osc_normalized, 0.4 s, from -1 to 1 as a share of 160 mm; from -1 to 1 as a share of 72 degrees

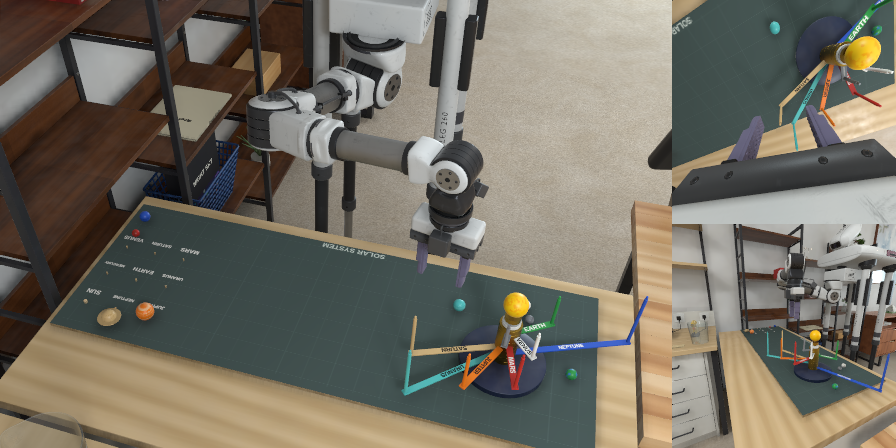R 692 241 237, 0 0 -100, 20 98 0, 60. Base. Camera 1542 305 1086, -72 -21 -66, -29 96 0

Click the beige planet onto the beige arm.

[0.101, -0.634, -0.064, -0.001, 0.000, -0.244, -0.08, 0.000, 0.000, 0.000]
